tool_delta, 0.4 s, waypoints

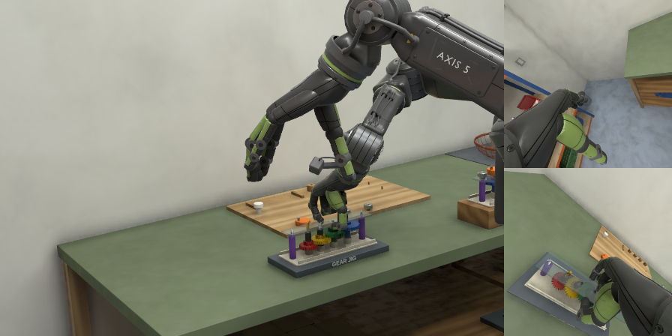R 126 601 1677, -1 100 -1, -51 0 86, 22, tips 17 21 106, 17 71 107, 7 45 63, -10 43 56, -22 42 51. L 49 293 1042, 0 100 0, 94 0 -34, 96, tips 15 12 123, 21 -106 124, 4 -106 125, -13 -107 122, -28 -104 102. Base. Camera 1517, -2 26 96, 100 6 0

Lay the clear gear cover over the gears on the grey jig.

R500500504500500500485t500505499i501493498m500500500r500500500l500500500 L500500500500500500500 B500500500
